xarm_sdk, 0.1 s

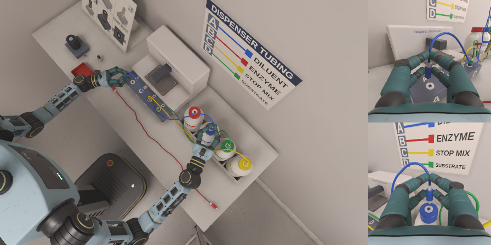R 635 -321 293, 95 31 5, 31 -95 1, 0, tips 19 -8 132, 19 6 132, -19 12 130, -19 -13 130. L 589 188 137, 80 -60 5, -60 -80 0, 0, tips 18 5 131, 19 -7 132, -19 -15 130, -19 10 131. Base. Camera 393 -377 1197, 19 17 -97, 67 -74 1
right.set_servo_cartesian([634.8, -321.2, 293.0, 7.4, -86.9, -169.6])
right.set_gripper_position(0)
right.move_thumb(18.9, -7.5, 131.6)
right.move_index(18.6, 5.7, 131.9)
right.move_middle(-18.6, 12.4, 130.3)
right.move_ring(-18.6, -12.6, 130.2)
left.set_servo_cartesian([589.2, 188.4, 136.7, 0.3, -87.1, 142.5])
left.set_gripper_position(0)
left.move_thumb(18.1, 4.8, 131.3)
left.move_index(18.6, -6.8, 131.7)
left.move_middle(-18.6, -15.2, 130.1)
left.move_ring(-18.6, 9.8, 130.7)
base.move(0.0, 0.0, 0.0)

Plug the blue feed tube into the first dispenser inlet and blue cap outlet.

right.set_servo_cartesian([646.3, -315.4, 287.9, 5.2, -86.4, -167.8])
right.move_thumb(18.8, 20.2, 114.4)
right.move_index(18.6, -32.7, 101.6)
right.move_middle(-18.6, -23.9, 106.5)
right.move_ring(-18.6, 23.2, 106.4)
left.set_servo_cartesian([598.3, 179.2, 131.5, 3.9, -86.8, 139.3])
left.move_thumb(18.4, -22.1, 113.5)
left.move_index(18.6, 31.2, 102.5)
left.move_middle(-18.6, 21.4, 107.3)
left.move_ring(-18.6, -26.5, 104.7)
base.move(0.0, -0.1, 0.0)
